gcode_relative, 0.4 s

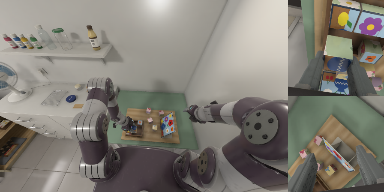R 352 -257 341, 49 0 -87, -55 -77 -31, 66. L 322 115 113, 1 -46 -89, 100 2 0, 41. Base. Camera 19 7 874, 65 5 -75, 8 -100 0

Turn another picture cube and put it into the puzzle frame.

T2 G91 G1 X-1.3 Y0.5 Z-5.3 A-0.2 B0.0 C-0.2 S34.9
